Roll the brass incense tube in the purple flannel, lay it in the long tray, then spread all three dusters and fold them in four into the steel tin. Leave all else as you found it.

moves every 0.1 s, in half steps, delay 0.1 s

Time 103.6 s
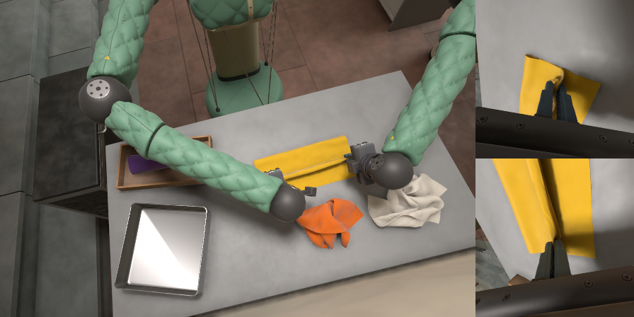C568 R507702306486586548523550417003e407626342 L569702323486587548522550416007e633622407

R498504500
hold
hold
R498498502500500500523 L498496500500500500518
hold
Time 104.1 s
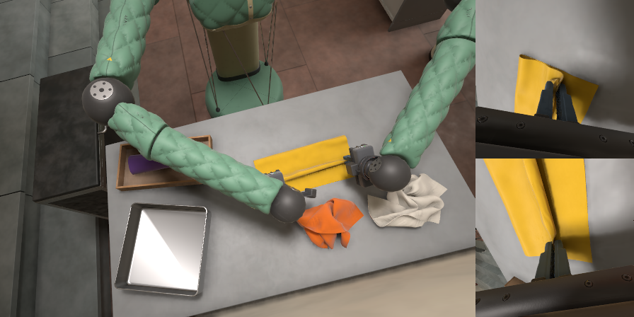C568 R507704305486587548523550416003e408627342 L569704322487587548523550416007e632623406

hold
hold
hold
hold
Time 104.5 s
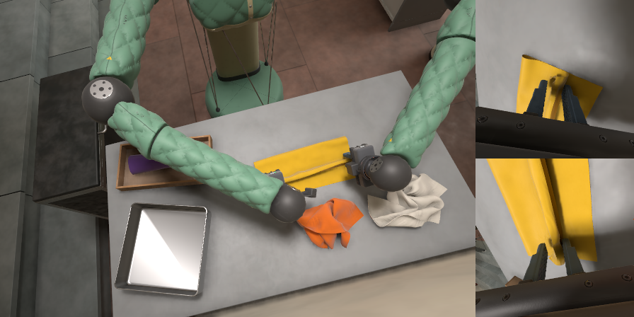C568 R507703305486587548523550416025e408627342 L569703322486587548523550416025e632623406

R498502500500500500507 L500502502500500500508
R499496494 L501496494
R503492486500500500503 L504492484
R506482475495502497500 L506482475493500496500
